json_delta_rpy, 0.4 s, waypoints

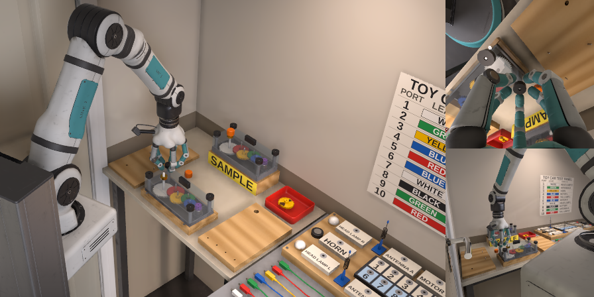R 537 -25 893, 0 0 -100, 91 -42 0, 32, tips 0 -24 147, 23 -7 147, 14 19 146, -14 19 147, -23 -7 147. Base. Camera -640 -737 1928, 75 34 -58, 45 -89 7

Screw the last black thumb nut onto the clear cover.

{"arm": {"position": {"x": 0.1, "y": 0.1, "z": 0.2}, "rotation": {"roll": 0.0, "pitch": 0.1, "yaw": 48.4}, "grip": 0.21, "thumb": {"thumb_x": 0.0, "thumb_y": 0.2, "thumb_z": 0.1}, "index": {"index_x": 0.3, "index_y": 0.0, "index_z": 0.1}, "middle": {"middle_x": -0.3, "middle_y": -0.5, "middle_z": 0.1}, "ring": {"ring_x": 0.0, "ring_y": 0.9, "ring_z": 0.0}, "little": {"little_x": 0.1, "little_y": 0.1, "little_z": 0.0}}}
